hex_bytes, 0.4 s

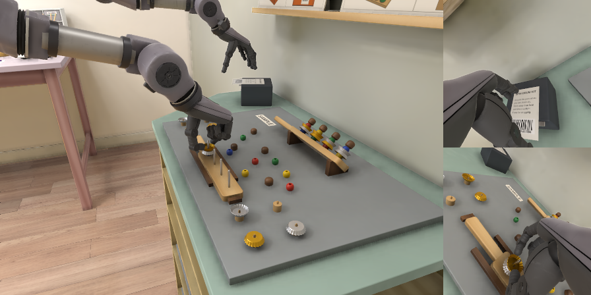R -34 305 614, 0 100 0, 78 0 62, 13, tips 15 26 109, 22 64 110, 5 44 67, -12 41 60, -27 39 54. L 56 221 1071, 0 100 0, -90 0 -44, 96, tips 15 12 123, 26 -105 124, 5 -106 125, -16 -106 122, -40 -102 103. Base. Camera 351, -1 45 90, 100 2 0

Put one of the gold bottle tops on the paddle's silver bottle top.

80080080F800800800D967FB7DA80C80083B81A800800800800800800800800800800800800800800800000800800800800800800800800800800800800800800800800800800
